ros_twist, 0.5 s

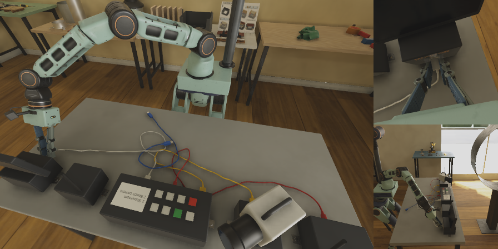R 592 -500 850, 49 0 -87, 0 -100 -1, 20. Base. Camera 841 111 1398, -68 -15 -72, -22 98 0

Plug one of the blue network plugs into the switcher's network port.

twist: {linear: {x: -0.007, y: 0.003, z: 0.013}, angular: {x: 0.00, y: 0.00, z: 0.00}}
gripper: {position: 0.032}
cmd_vel: {linear: {x: -0.001, y: 0.000}, angular: {z: -0.002}}
